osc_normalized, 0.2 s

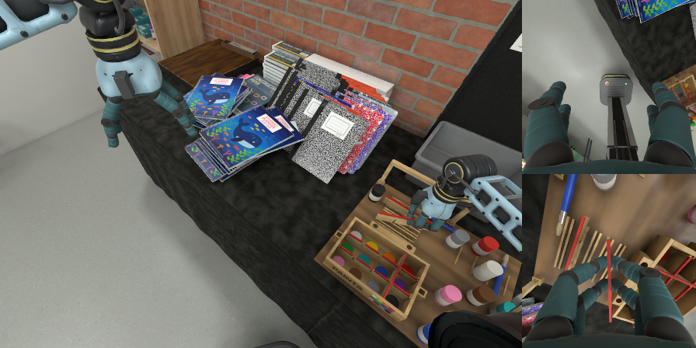R 362 -518 95, 1 -1 -100, -88 48 -1, 0, tips 19 -7 130, 19 7 131, -19 8 130, -19 -6 131. L 503 96 426, 0 0 -100, 0 -100 0, 112, tips 19 66 131, 19 -66 131, -19 -66 131, -19 66 131. Base. Camera 128 -18 718, 62 -13 -78, -21 -98 0

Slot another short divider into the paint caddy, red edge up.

[-0.124, 0.172, 0.034, 0.007, 0.005, 0.429, 1.00, 0.000, 0.000, 0.000, 0.000, 0.000, 0.000, 0.000, 0.000, 0.000, 0.000, 0.000, 0.000, 0.000, 0.000, 0.000, 0.000, 0.000, 0.000, -1.00, 0.000, 0.000, 0.000, 0.000, 0.000, 0.000, 0.000, 0.000, 0.000, 0.000, 0.000, 0.000, 0.000, 0.000, 0.000]
